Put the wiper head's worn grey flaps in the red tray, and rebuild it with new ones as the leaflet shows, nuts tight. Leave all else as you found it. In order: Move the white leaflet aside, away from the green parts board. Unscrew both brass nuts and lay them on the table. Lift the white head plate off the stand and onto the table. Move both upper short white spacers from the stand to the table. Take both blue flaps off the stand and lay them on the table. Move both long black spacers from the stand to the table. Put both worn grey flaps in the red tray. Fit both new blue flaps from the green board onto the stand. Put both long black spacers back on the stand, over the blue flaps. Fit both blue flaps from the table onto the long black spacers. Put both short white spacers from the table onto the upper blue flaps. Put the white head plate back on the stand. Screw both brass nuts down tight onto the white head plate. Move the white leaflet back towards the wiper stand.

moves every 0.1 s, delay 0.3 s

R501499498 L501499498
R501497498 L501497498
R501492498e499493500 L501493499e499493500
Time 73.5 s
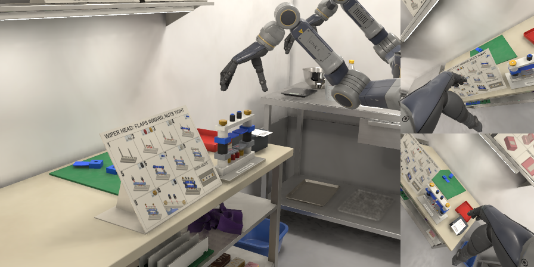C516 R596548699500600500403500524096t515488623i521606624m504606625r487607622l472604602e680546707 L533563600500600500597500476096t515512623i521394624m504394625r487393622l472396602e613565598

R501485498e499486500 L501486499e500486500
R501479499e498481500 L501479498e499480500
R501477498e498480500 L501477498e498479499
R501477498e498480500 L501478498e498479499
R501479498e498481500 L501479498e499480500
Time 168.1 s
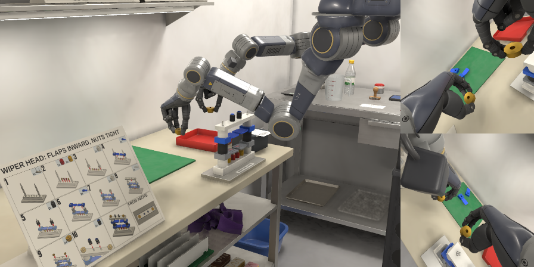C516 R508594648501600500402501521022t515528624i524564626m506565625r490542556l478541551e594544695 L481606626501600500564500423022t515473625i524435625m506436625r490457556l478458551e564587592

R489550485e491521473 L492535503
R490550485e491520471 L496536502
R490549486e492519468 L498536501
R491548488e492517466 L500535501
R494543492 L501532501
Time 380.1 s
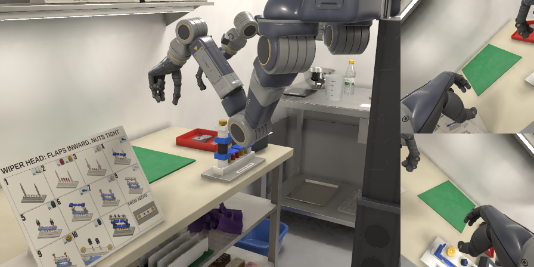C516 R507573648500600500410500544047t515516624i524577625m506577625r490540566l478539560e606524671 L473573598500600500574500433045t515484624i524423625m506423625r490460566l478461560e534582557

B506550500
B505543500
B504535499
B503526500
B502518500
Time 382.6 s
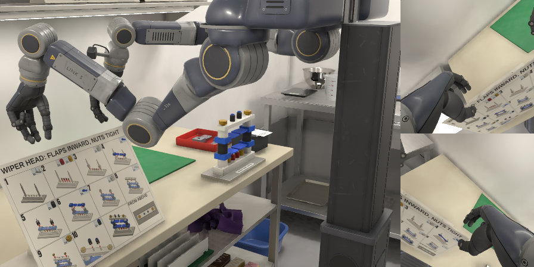C516 R434580577528595484420532550040t515519624i524574626m507574625r490540566l479539560e516525607 L402581526527595483578468446039t514480624i523426625m506426626r490460566l479461560e471568516

hold
hold
hold
hold
hold
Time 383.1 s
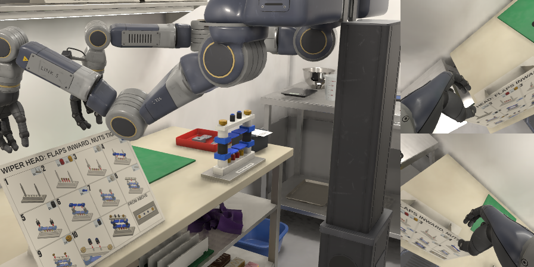C516 R426582569532593480422538550040t515519624i524574626m507574625r490540566l479539560e506526590 L394582518532593480578463450039t514480624i523426625m506426626r490460566l479461560e463562511

L500499499
R502499500 L501499501
hold
hold
hold
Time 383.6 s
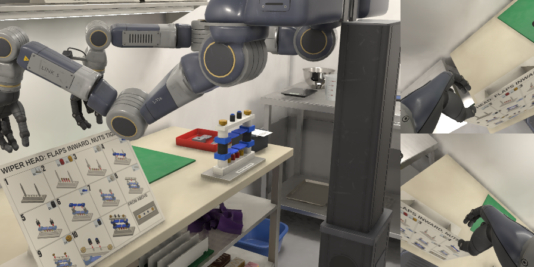C516 R426582569532593480422538550040t515519624i524574626m507574625r490540566l479539560e507526591 L393582519531593480578463450039t514480624i523426625m506426626r490460566l479461560e463562511

R507507498 L507507497499500500500
R512515496500499500500 L512515494
R513518495 L513517493
R512517495 L512516494
R511518494 L511517495
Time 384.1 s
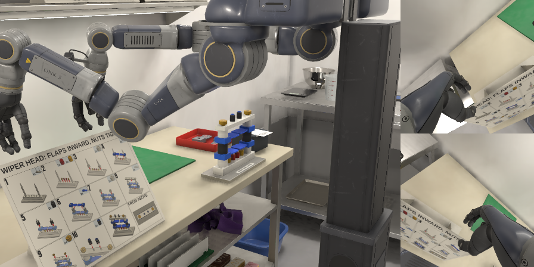C516 R427584569532593480422538550040t515519624i524574626m507574625r490540566l479539560e507526592 L395584518531593480578463450039t514480624i523426625m506426626r490460566l479461560e464563511

R510516495 L510516495
R507509497e501503502 L506509497
Re501498501 L503502499
hold
hold
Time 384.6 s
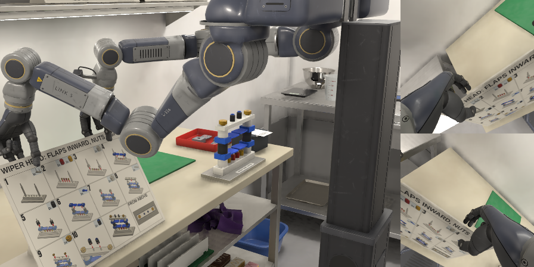C516 R433594566532593480422538550040t515519624i524574626m507574625r490540566l479539560e509532596 L400594515531593480578463450039t514480624i523426625m506426626r490460566l479461560e470572509

hold
hold
L502499500
R502500501 L503499501
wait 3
Rt500506500i500494500m500495500 Lt501495500i500504500m500505500
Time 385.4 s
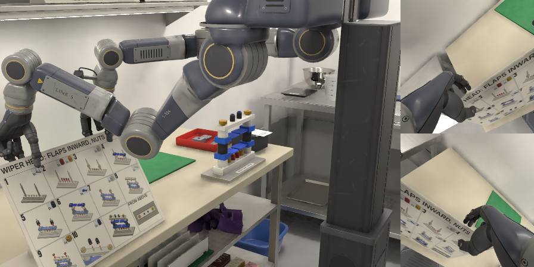C516 R433594566532593480422538550040t515519624i524574626m507574625r490540566l479539560e510531596 L400594515531593480578463450039t514480624i523426625m506426626r490460566l479461560e470573509

hold
R502499500i500493500m500495500 Lt500495500i500504500m500505500
Rt500504500i500493500m500495500 Lt500496500i500504500m500506500
Rt500504500i500493500m500495500 Lt500496500i500504500m500505500
Rt499504500i500493500m500495500 Lt500496500i500504500m500506499
R502499500t499504500i500493500m500495500 Lt500496500i500504500m500506499
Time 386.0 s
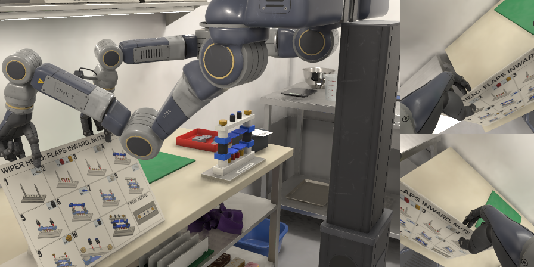C516 R433594566532593480422538550030t515525624i524568626m507569625r490540566l479539560e510531597 L401594515531593480578463450030t515476624i523430625m506431626r490460566l479461560e470573510

Rt500504500i500493500m500495500 Lt500496500i500504500m500505500
Rt500504500i500493499m500495500 Lt500496500i500504500m500504500
Rt500505500i500493499m500495500 Lt500496500i500504500m500504500
Rt500505500m500495500 Lt500496500i500504500m500505500
Rt500505500i500497500m500494500 Lt500496500i500504500
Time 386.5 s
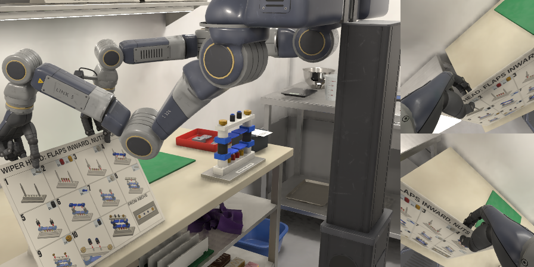C516 R433594566532593480422538550015t515530624i524558626m507562625r490540566l479539560e510531597 L401594515531593480578463450018t515470624i523436625m506440625r490460566l479461560e470573510

Rt500505500m500494500 Lt500496500i500504500m500504500
Rt500502500m500499500 Lt500496500i500504500m500505500
Rt501507498i499497499m499499499r500500499l500500499 Lt499500500i500504500
Rt501511495i498494497m499497497r500500497l501500497 Lt500501500i500505500
Rt501515495i498493497m499495497 Li500505500m501500500
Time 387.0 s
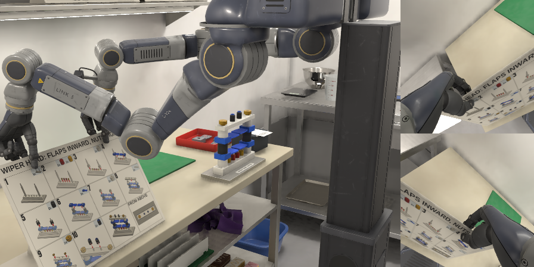C516 R433594566532593480422538550002t515535625i524551626m507554626r490540566l479539560e510531597 L401594515531593480578463450006t515465624i524442625m506446625r490460566l479461560e470573510

Rt501513495r500500497 Lt500497499i500501500m500501499
Rt501513496i498492497m500496498r500500497l501500497 Lt500492498i499501499m500503498r500500499l500500499
Lt501486496i499502498m499506497r500500497l500500497
Rr500500497 Lt501485495i499504498m499507497l501500497
Rr500501497l500500498 L501499500m499508496r500500497
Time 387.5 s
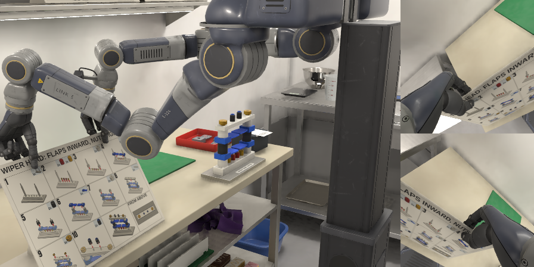C516 R433594566532593480422538550000t515538624i524551625m506552624r490540563l479539557e510531597 L400594515531593480578463450002t515465625i524448625m506448626r490460566l479461560e470573510

R507496497501500502500 L506496497501500502500i499504498r500500497l501499498
R515491492503500506500 L514491492503500505500l500500498e511509502
R522488488505500509500r500501498l500501498 L521488488505500508500r500500497l500500498e516513501
R525487486506500509500 L524487486506500509500r500500497l500500498
R525488486506500509500 L525488485506500509500
